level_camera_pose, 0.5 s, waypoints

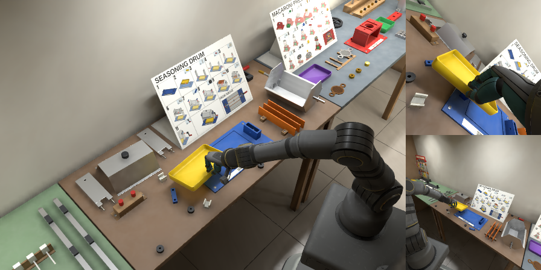R 23 1015 807, -8 99 8, -69 -12 71, 0, tips 12 34 103, 21 43 106, 5 44 106. Base. Camera 1116, -1 72 69, 100 1 0
R506754452492599508431488571000t500500500i500500500m500500500 B500500500

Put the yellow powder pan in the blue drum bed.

R529761479487598513431482570001t505528485i495483491m498484489
